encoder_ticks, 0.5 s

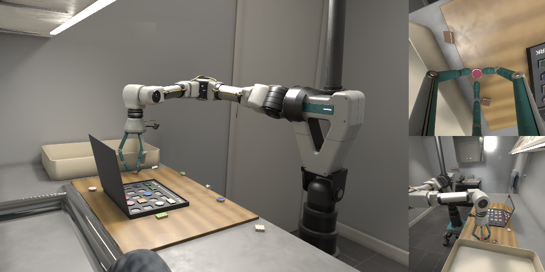R joints 122 77 -119 105 94 -85 -14, 526 -501 875, 0 0 -100, 75 66 0, 31, tips 0 -22 199, 19 11 199, -19 11 200. Torso joints 273. Base. Camera 968 600 1228, -57 -80 -18, -82 57 4
3436,2920,693,3248,3122,1082,1884,31,0,-22,199,19,11,199,-19,11,200,273,0,0,2048

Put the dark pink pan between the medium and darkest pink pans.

3419,2920,689,3251,3109,1102,1888,27,0,-19,199,16,10,199,-16,9,199,273,0,0,2048
